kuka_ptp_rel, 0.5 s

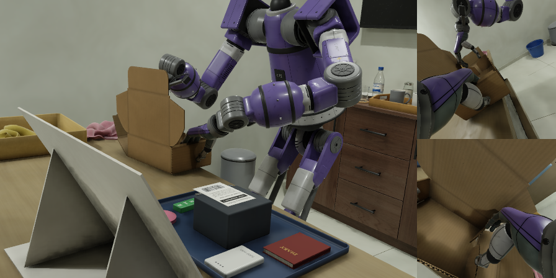R joints 45 16 -26 110 12 -89 25, 516 -103 87, -2 0 -100, 99 11 -2, 69, tips 15 5 124, 21 89 125, 4 89 125, -12 90 121. L joints 70 50 -70 89 112 -47 -70, 468 125 36, 4 -22 -97, -14 96 -23, 3, tips 16 -51 121, 20 -68 125, 4 -69 124, -12 -70 121. Torso joints 459. Base. Camera 1157 1148 417, -56 -79 -25, -82 57 4

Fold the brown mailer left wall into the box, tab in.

R: GRIP(68.3)
L: PTP_REL {A1 0.19, A2 -0.04, A3 -0.05, A4 0.23, A5 -0.22, A6 0.03, A7 0.46}
L: GRIP(0.0)
L: SET_thumb({thumb_x -1.5, thumb_y 0.8, thumb_z 0.1})
L: SET_middle({middle_x -0.2, middle_y -0.3, middle_z -1.0})
